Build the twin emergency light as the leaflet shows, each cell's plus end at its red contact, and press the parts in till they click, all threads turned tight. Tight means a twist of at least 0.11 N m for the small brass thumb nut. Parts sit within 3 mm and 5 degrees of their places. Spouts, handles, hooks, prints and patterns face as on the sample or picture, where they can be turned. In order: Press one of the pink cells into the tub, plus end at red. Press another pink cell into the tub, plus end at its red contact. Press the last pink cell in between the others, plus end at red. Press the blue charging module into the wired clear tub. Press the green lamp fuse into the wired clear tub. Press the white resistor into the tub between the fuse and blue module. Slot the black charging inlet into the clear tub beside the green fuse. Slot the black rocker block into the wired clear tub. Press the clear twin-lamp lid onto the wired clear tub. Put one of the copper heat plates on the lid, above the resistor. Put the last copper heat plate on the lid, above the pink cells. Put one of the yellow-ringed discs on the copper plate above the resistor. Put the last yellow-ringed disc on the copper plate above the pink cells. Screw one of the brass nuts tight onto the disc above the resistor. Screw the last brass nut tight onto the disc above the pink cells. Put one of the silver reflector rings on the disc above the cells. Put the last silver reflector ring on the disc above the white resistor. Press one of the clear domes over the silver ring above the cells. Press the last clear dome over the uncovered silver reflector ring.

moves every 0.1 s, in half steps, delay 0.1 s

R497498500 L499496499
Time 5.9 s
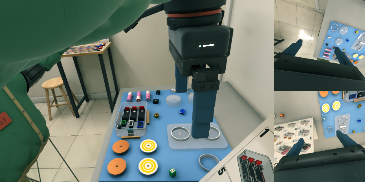C528 R516541306500600500503500600110e442504205 L540538442500600500497500400110e443502522

B499503500
B496511500
R497496500 L496498501 B491522500
B486533499
B482544499
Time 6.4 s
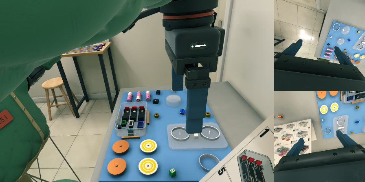C528 R514541313499600500503500600110e439504213 L537538449500600500497500400110e440503530

B479552499
B477558500
B475561500
B475562500
B475563499
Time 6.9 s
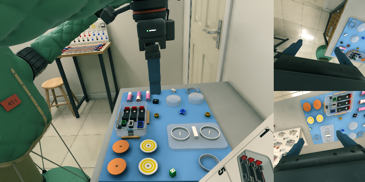C528 R503541343500600500504500600110e428505242 L526538478500600500496500400110e430502559

B477559499
B478553500
B481545500
B485537500
B490525500
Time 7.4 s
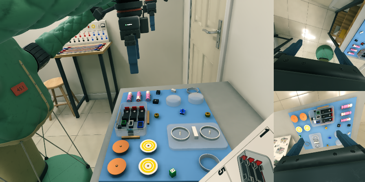C528 R493540369500600499504501600110e418505267 L517538504500600500496500400110e421502584

B495514500
hold
hold
hold
hold
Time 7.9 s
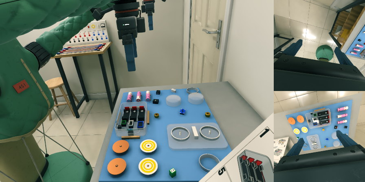C528 R492541371500600500504500600110e417505271 L516538507500600500496500400110e420502588

hold
hold
hold
hold
hold
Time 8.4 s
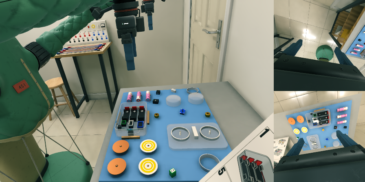C528 R492541372500600500504500600110e417504271 L516538507500600500496500400110e420503588

hold
hold
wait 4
R495510510500508500500
R491526522500516500500
R488552542500526500500
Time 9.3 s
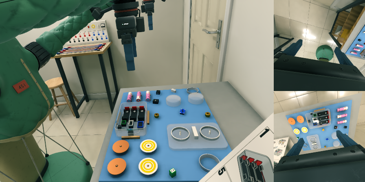C528 R492541372500600500506500600110e418505271 L516538507500600500496500400110e420503588

R484572559500534500500e536510526
R483584569500536500500e543508534
R481580567501534499500e543510534
R483562552501530499500e537510531
R488538534501522499500
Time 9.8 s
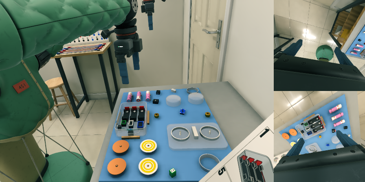C528 R488561388500600500535500594110e426506279 L516538507500600500496500400110e420502588

R494516514501512499500
hold
hold
R499496499500500500500
hold
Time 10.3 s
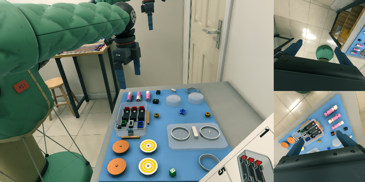C528 R487565391500600500542500591110e427506280 L516538507500600500496500400110e420503588

hold
hold
hold
hold
R505510509500524500460
R516524523500550500460
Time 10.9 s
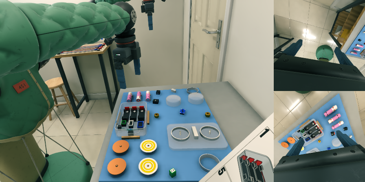C528 R488565392500600500548500588110e428506280 L516538507500600500496500400110e420503588

R531548545500578500460e545496551
R542568562500598500460e558496567
R548580571500608500460e566500581
R548578568501606499460e564508580
R535558552501588499500e551506568
